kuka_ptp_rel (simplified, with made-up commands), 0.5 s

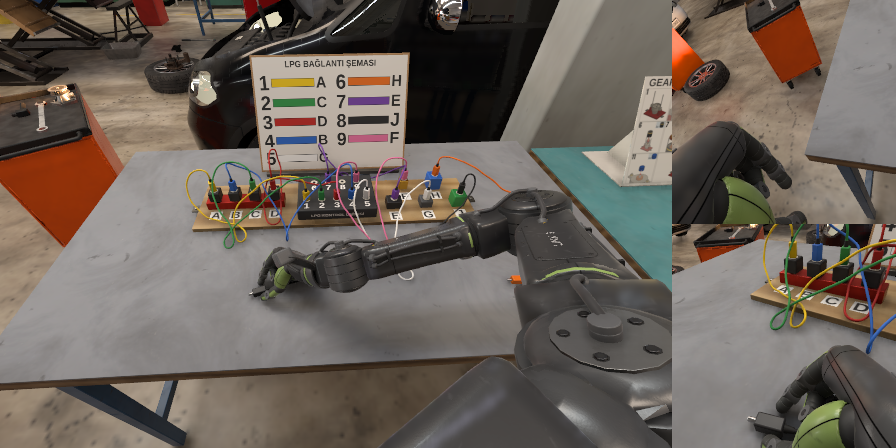R joints 54 56 -87 119 11 -42 119, 464 -109 834, 15 63 -76, 97 -23 1, 11, tips 15 28 124, 15 65 125, 7 44 74, -10 40 66, -21 39 59. L joints 81 93 -67 127 78 -69 50, 401 363 1036, 3 -16 -99, -98 -18 0, 11, tips 15 -28 124, 15 -66 125, 6 -43 75, -10 -40 66, -22 -39 59. Torso joints 404. Base. Head -33 45. Camera 89 -43 1375, 59 -38 -71, -54 -84 0

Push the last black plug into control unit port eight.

R: PTP_REL {A1 -0.60, A2 -0.94, A3 0.09, A4 -0.77, A5 -0.71, A6 -0.12, A7 0.26}
R: GRIP(4.2)
R: SET_thumb({thumb_x -0.3, thumb_y 4.5, thumb_z -0.2})
R: SET_index({index_x 0.1, index_y -4.8, index_z 0.0})
L: PTP_REL {A1 -0.01, A2 -0.07, A3 -0.01, A4 -0.09, A5 0.00, A6 -0.01, A7 -0.03}
